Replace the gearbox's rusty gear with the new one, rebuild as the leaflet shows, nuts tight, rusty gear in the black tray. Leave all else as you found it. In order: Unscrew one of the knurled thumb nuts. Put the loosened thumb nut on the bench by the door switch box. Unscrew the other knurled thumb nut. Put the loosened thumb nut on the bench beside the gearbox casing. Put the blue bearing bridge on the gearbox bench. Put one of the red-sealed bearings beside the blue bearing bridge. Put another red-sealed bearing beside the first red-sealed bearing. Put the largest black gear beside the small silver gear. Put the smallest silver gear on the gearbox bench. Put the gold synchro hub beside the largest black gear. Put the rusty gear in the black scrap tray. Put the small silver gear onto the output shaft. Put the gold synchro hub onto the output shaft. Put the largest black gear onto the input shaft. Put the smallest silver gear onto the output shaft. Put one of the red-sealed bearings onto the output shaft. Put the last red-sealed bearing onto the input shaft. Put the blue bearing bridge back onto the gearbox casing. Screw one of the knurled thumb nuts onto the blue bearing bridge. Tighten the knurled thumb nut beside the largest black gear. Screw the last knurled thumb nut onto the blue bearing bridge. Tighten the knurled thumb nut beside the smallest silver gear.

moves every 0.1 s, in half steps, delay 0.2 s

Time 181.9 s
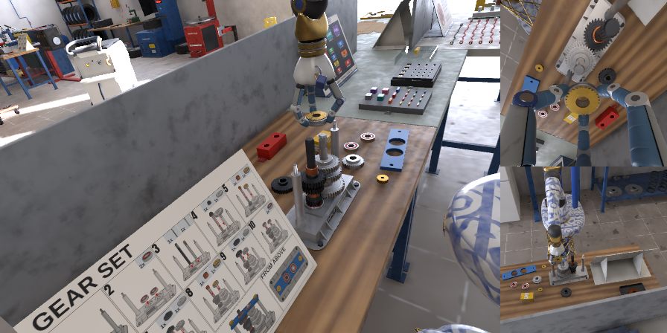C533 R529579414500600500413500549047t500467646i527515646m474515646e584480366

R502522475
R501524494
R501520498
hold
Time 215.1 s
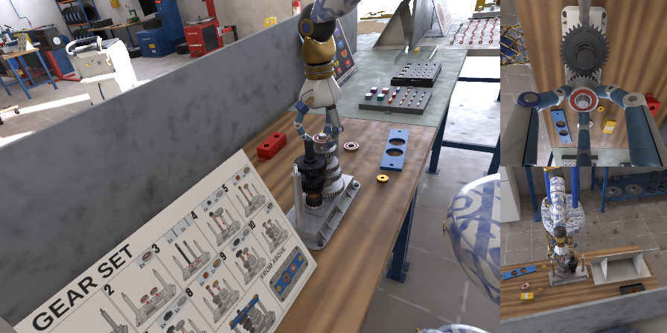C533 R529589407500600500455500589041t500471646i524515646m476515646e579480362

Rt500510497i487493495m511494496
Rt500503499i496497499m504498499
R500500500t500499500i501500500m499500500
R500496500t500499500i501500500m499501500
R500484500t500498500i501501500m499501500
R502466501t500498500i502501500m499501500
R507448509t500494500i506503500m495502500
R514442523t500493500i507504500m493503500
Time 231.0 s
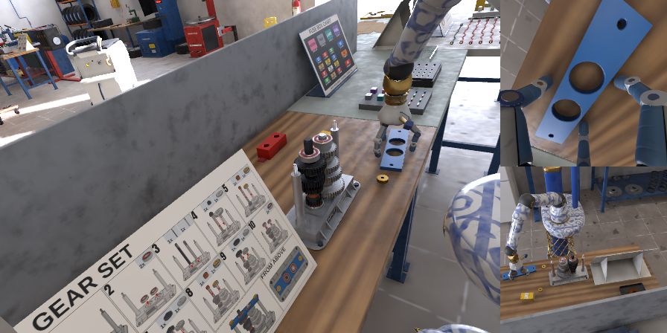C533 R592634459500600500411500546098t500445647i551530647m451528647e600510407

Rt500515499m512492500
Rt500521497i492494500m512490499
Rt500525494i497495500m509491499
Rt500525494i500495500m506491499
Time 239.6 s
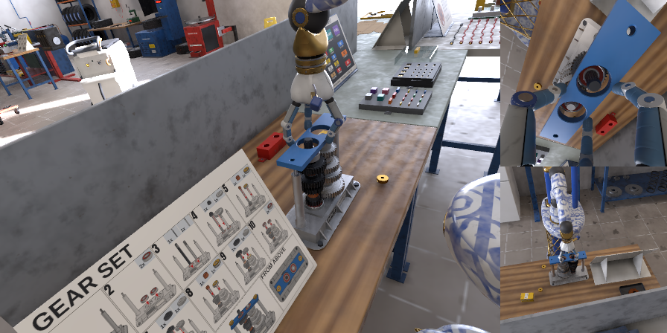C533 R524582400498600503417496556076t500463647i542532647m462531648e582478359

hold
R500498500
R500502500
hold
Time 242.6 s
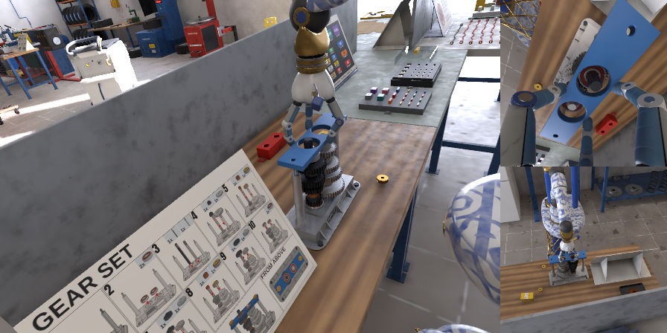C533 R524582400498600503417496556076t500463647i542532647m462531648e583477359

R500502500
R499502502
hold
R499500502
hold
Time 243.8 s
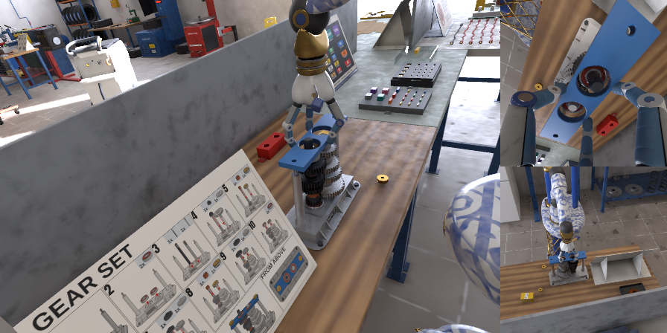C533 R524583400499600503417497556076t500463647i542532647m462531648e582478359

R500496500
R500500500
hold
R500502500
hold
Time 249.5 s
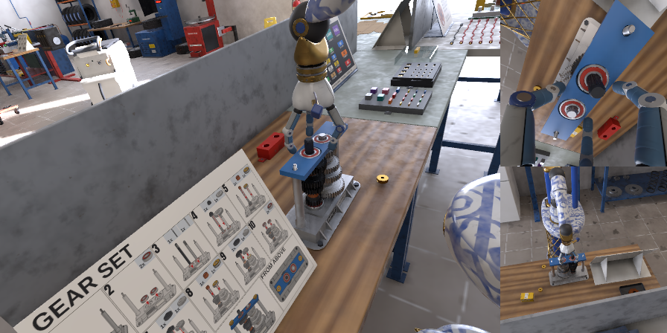C533 R524584401499600502418498557082t500460647i544533647m460532648e581478360

R500476500i511500500m489500499
R500492500i505498500m495498500
Ri500497500m500497500
Ri498497499m502497499
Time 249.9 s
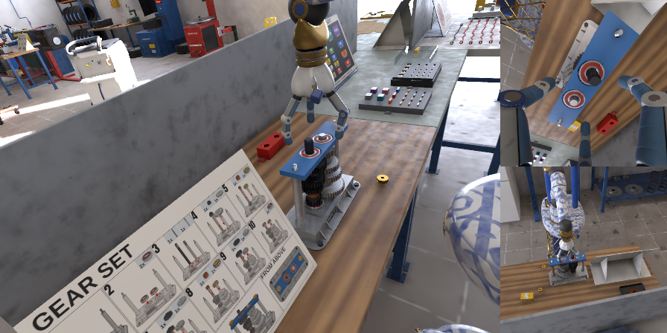C533 R524579400499600502418498557107t500442646i556534647m448532647e583477358

R500498500t500504500i499499499m500498499
R500484500t500510500i495497500m504497500
R502470501i491495500m508495500
R515462506500496500500t500506500i489494500m511494500
R531466513498494499500t500503500i490494500m510494500
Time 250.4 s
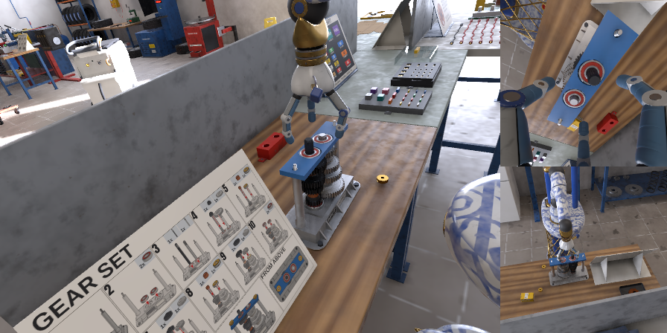C533 R524577401499600502418498557097t500448646i552530646m451529647e585476358

R548480520498490499500t500503500i490494500m510494500
R558500523500488500500t500507500i490494500m510494500
R558514523500484500500t500511500i490494500m510494500
R558522523501482498500t500512500i490494500m510494500
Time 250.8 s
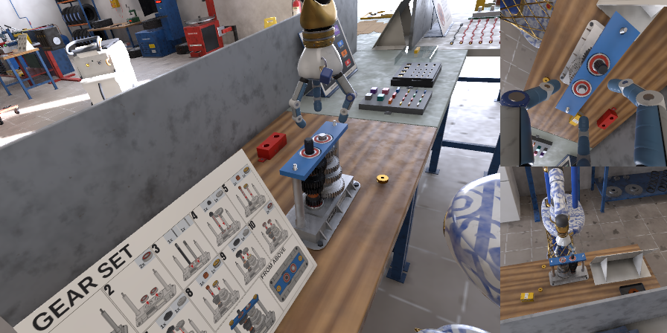C533 R532571404499600501414498552074t500454646i540523647m463521647e590474356

R556528522501478498500t500512500i490494500m504497500
R554532521499472497500t500505500i496497500m504498500
R552534520499468497500i499499500m501500500
R550538519501466498500t500506498i492495497m510494497
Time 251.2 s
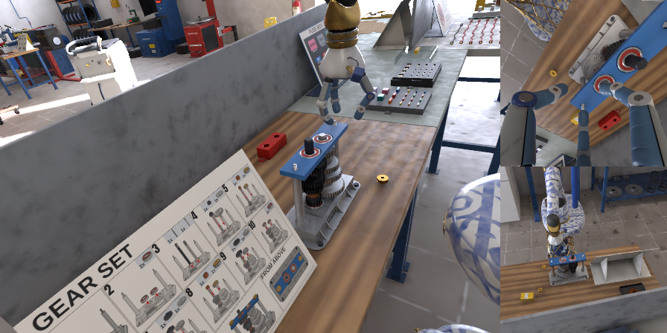C533 R544576408499600501408498539048t500468647i528516647m472516647e594473358

R549540519500462500500t500502500i498499500m501499500
R547542518500460500500t500508498i490494497m510494497
R546546520501460498500t500499501i502502501m496502501
R542548518501462498500t500498501
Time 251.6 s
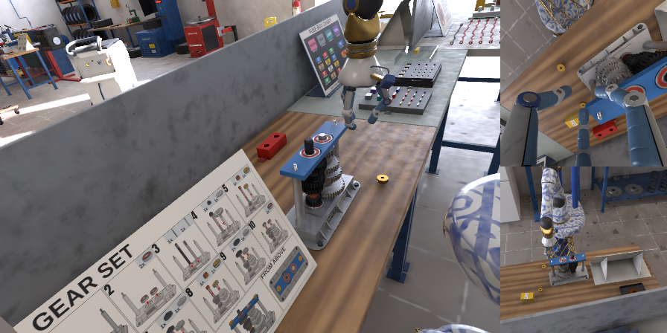C533 R554585413499600500401499513038t500472646i524513646m478513646e596474362

R539550515499464497500
R536552513498466499500i502501501
R534556512500470500500
R530558511500474500500
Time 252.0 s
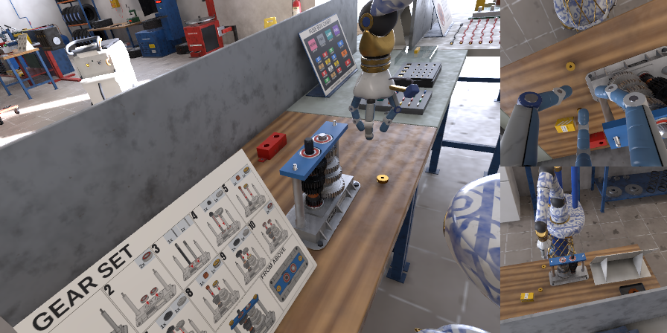C533 R564597417500600499402500483042t500471647i525515646m475514646e596477369

R527560509501480498500
R520562509501482498500
R517562507502486501500
R511560505502490501500
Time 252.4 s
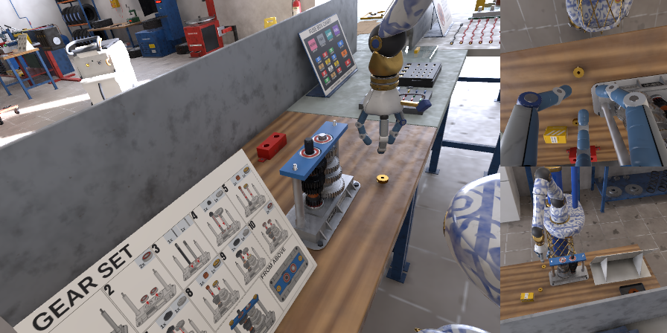C533 R569608419500600499405500468043t500471647i525515647m474514646e595482378

R508550501500494500500
R504538500500496500500
R502520501
R500506500
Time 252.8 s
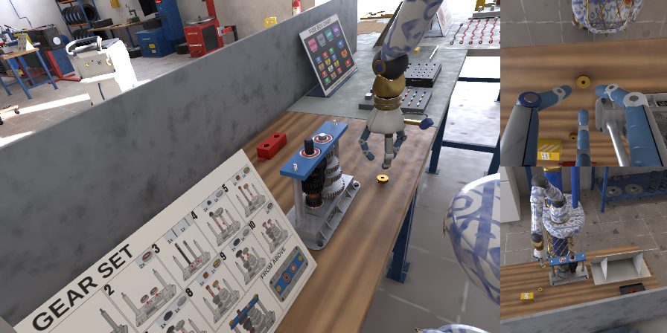C533 R571620420500600499408500462043t500471647i525515647m474514646e593488385

hold
hold
hold
R499512497
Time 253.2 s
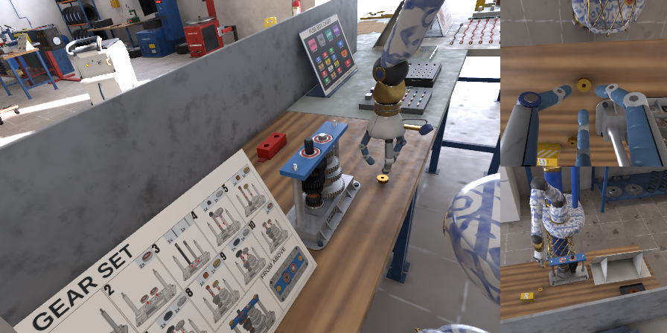C533 R571621420500600499408500461043t500471647i525515647m474514646e593488386

R499526497500498500500
R499542497
R498550499
R501546498
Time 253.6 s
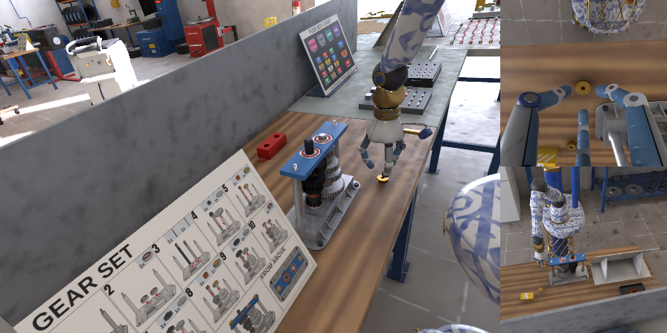C533 R571626419500600499408500460043t500471647i525515647m474514646e591491389

R501532498
R500516500
hold
hold
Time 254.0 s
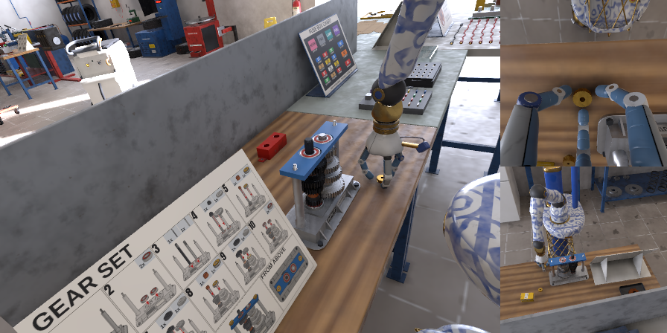C533 R571634419500600499408500460043t500471647i525515647m474514646e588496393

hold
Rt500503500i498499500m502499500
Rt500505500i496498500m504498500
Rt500505500i496497500
Rt500505500i496497500m504498500
Rt500505500i496497500m504498500
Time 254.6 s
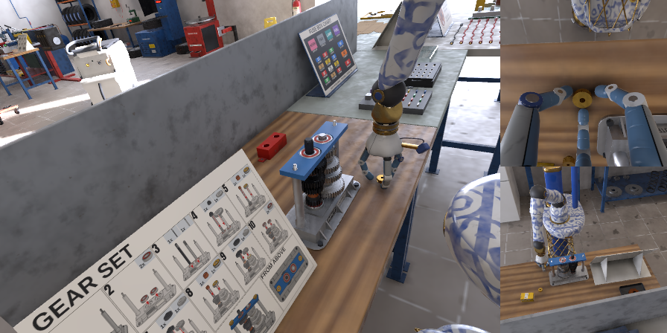C533 R571634419500600499408500460037t500474647i523513647m477513646e588496393

Rt500505500i496498500m504498500
Rt500501500i495498500m504498500
Ri500500499m504498501
Rt500502499i498499499m501500500
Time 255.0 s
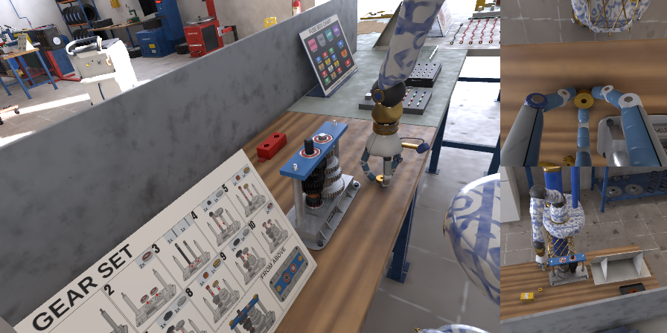C533 R571634419500600499408500460028t500479647i520511647m481511646e588496393

Rt500509497i491495496m507496496
Rt500514494i484491492m513492492
Ri484490492m514492492
hold
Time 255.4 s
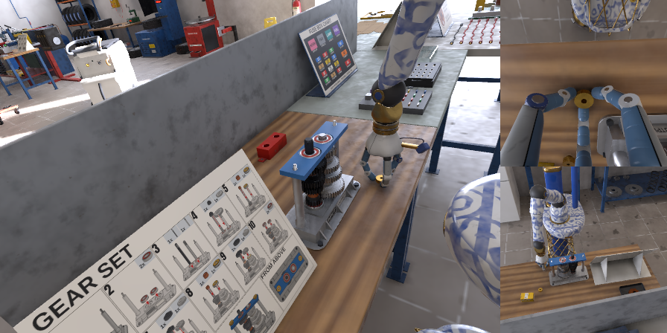C533 R571634419500600499408500460026t500480647i519511647m482510646e588496393

Rt500511495m513493494
hold
hold
R500484500
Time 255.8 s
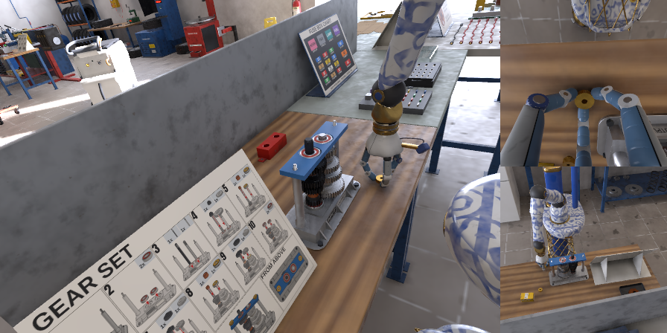C533 R571634419500600499408500460024t500481646i518511646m483510646e588496393

R500466500500498500500
R498438495500490500500
R491412490500478500500
R478396480500460500500t500512495i484489492m514493493
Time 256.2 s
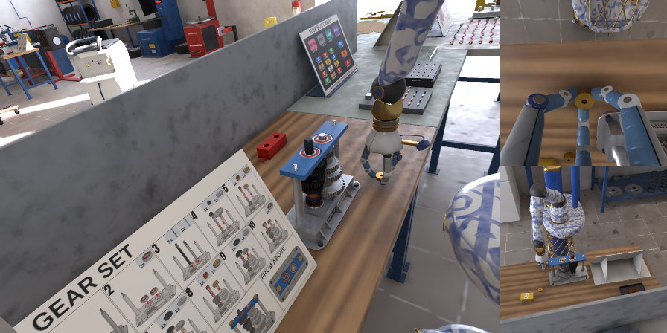C533 R571629419500600500409500459024t500481646i518511646m483510646e591491389

R468392469500444500500t500513494i482488490m516492492
R455398459498426499500t500515493i480487489m518490490
R447410451498410499500t500516493i479487488
R445430450498404499500
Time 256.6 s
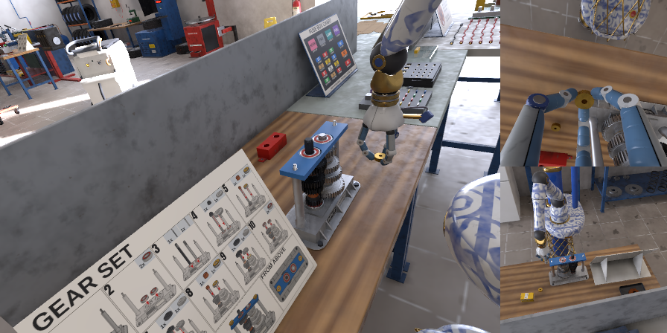C533 R566607414500600501427500432024t500481646i519510646m483510646e598479374

R446444449498400499500m517489490
R446454449498400499500
R446460449498400499500
R444464448497400501500
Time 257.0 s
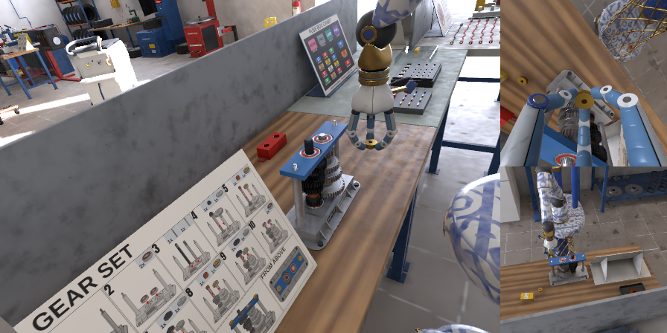C533 R554593403500600501488501401024t500481646i519510646m484511646e601474365

R442468447497402501500
R436470440498402499500i478489488m517488490
R429472433498404499500
R419476424497414501500
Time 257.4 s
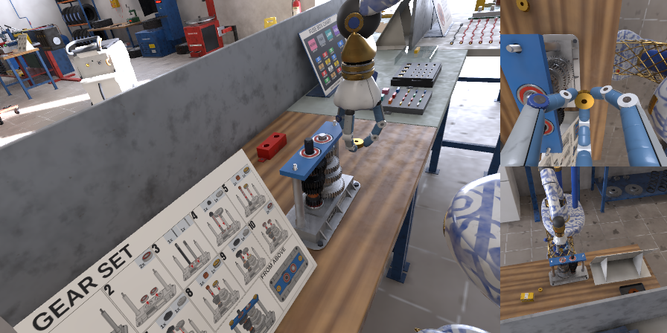C533 R543586392501600500557500418024t500481646i519510646m484511646e600473363

R415478420499426502500
R418482422499444502500
R426488429499462502500
R446494449499478502500
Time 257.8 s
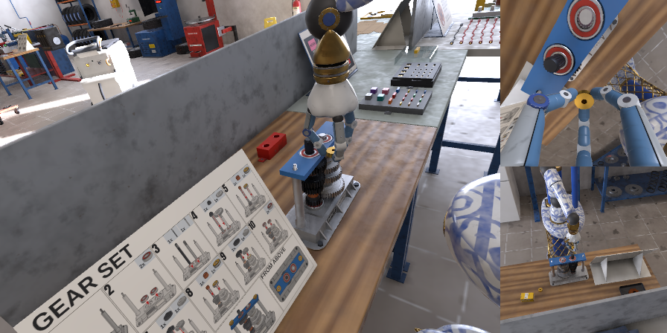C533 R526581376501600501594500465024t500481646i518510646m483510646e593475364

R466496468500488500500
R485498485
hold
hold
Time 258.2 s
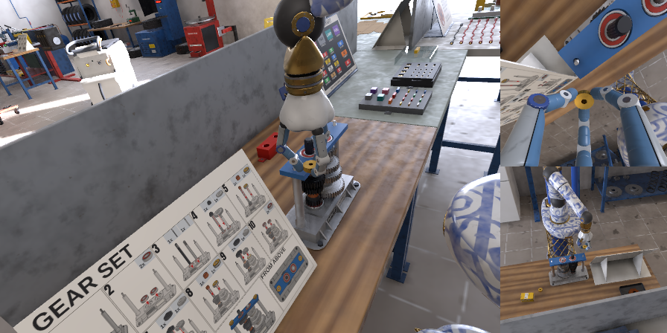C533 R516579366501600501598499480024t500481646i518510646m483510646e587478365

R500498500499500502500
hold
hold
hold
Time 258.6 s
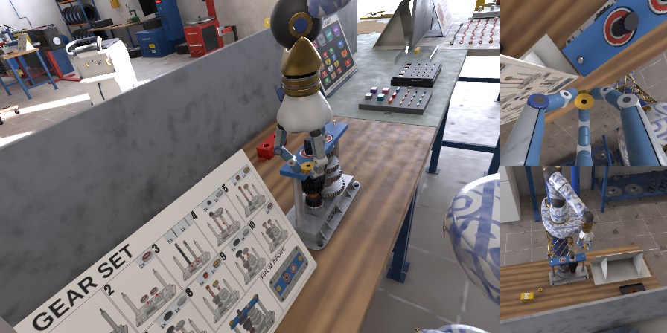C533 R516579365500600500598500480024t500481646i518510646m483510646e587478365

Ri479489488m517487489
R501500503
R496496514
R489494530
R479496550
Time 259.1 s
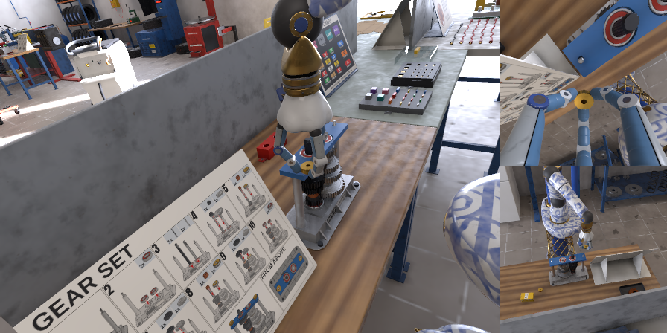C533 R516579366500600500598500480024t500481647i518510646m483510646e587478366

R473502563e484528543
R481512549e486528544
R491518527500500500500e491520531
R497512507
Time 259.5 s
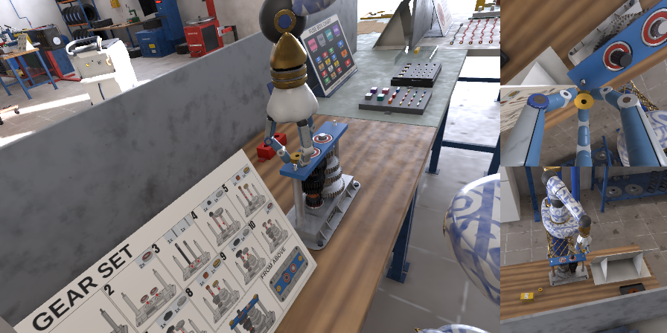C533 R511580377500600500598500479024t500481647i518510646m483510646e585483373

hold
hold
hold
R500502500
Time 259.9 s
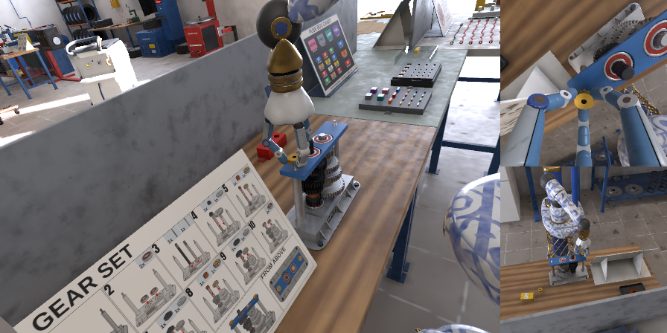C533 R511581378500600500598500480024t500481647i518510646m483510646e584484375

R500506500
R500508500
R500508500
R501510498
R501510498
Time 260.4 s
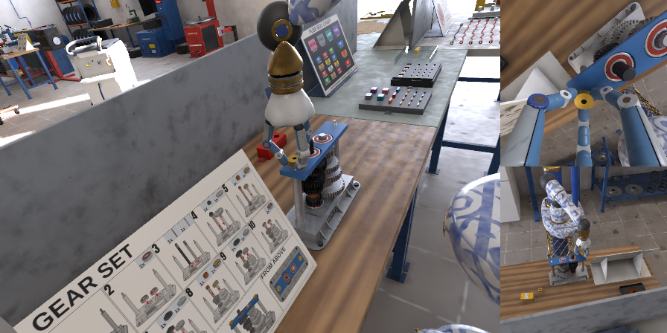C533 R510583378500600500598500479024t500481647i518510646m483509646e584484375

R500508500
R503508499t501516492i480489489m518489490
R503510499
R500498500
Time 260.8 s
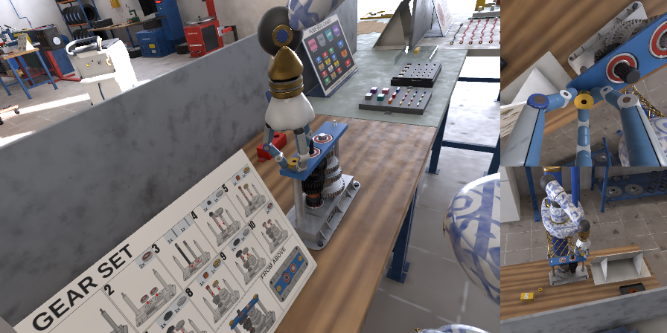C533 R510584378500600500598500479024t500481647i518510646m483509645e583485376

R500498500
hold
hold
hold
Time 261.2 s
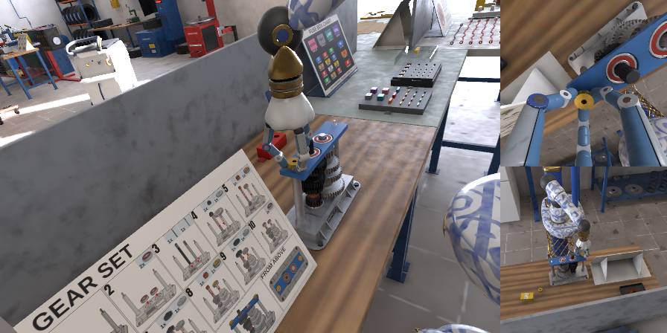C533 R510584378500600500598500479024t500481646i518510646m483510646e583485376

hold
R503500499500520500500
R503500499500542500500
R503500499500572500500
R502500501500598500500
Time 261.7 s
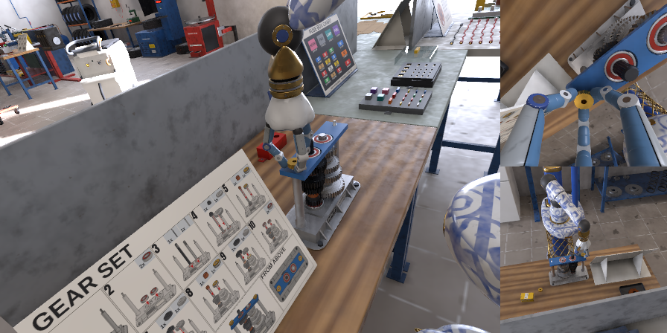C533 R510584378500600500594500466024t500480646i518510646m483510646e583484374

R502500501500614500500
R502500501500618500500
R503500499500616500500
R503500499500616500500
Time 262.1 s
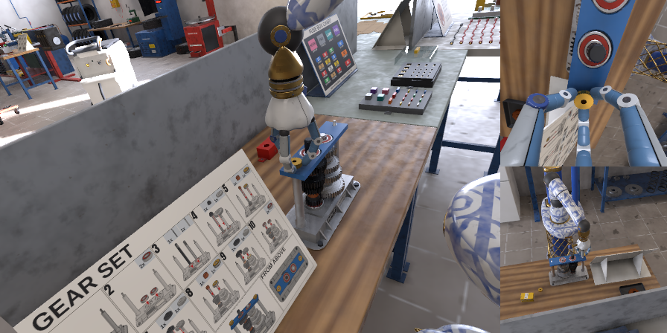C533 R510584378500600500543500410023t500480646i518509646m483510646e581482369

R500500500500618500500
R500500500500616500500
R503500499500616500500
R503500499500618500500
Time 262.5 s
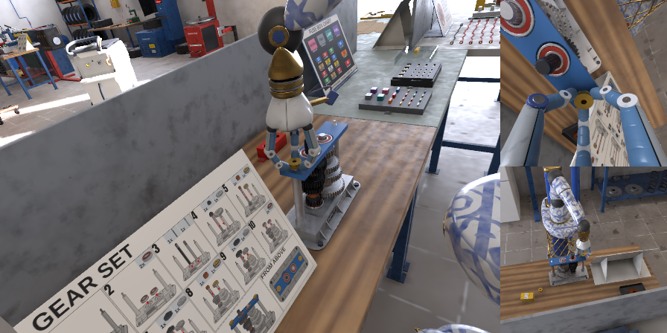C533 R510584378500600500461500408023t500481646i518509646m483510646e579480363

R502500501500616500500
R500500500500618500500
R500500500500616500500
R503500499500616500500i480491490m518487489
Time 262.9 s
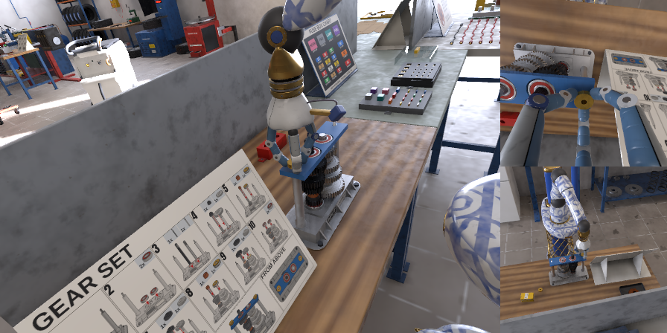C533 R511584378500600500405500469023t500481646i518510646m483510646e577480358

R501500498500616500500
R500500500500616500500
R500500500502616501500
R502500501502616501500
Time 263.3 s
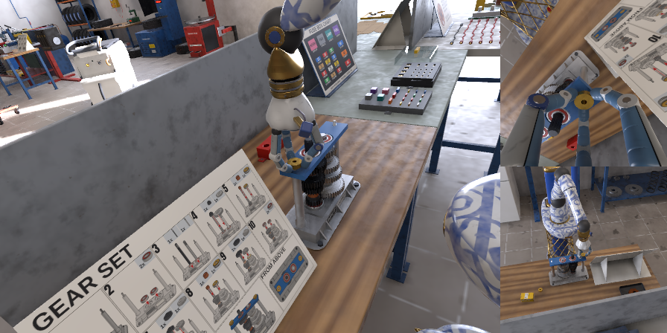C533 R511584378500600500414500551023t500481646i517510646m483510646e575479354

R502498501500618500500
R500500500500618500500
R500500500500616500500
R502498501502616501500
